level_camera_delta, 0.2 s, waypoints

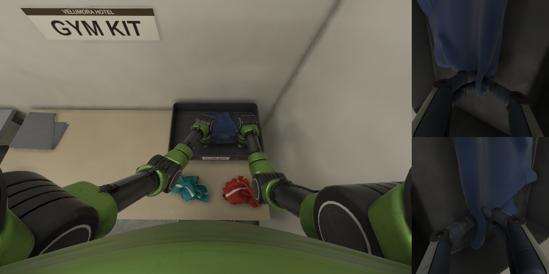R 197 952 453, 1 91 42, 1 -42 91, 3, tips 0 -11 143, 12 9 146, -12 9 147. L -4 952 455, 0 91 42, -1 42 -91, 2, tips 0 8 143, 12 -11 146, -12 -11 145. Base. Head 0 64. Camera 1028, 0 90 44, 100 0 0

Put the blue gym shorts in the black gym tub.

R501511482496500500497t500527485i500476486m500474486 L500511482496500500499t500475485i500523488m500521489 B500500500
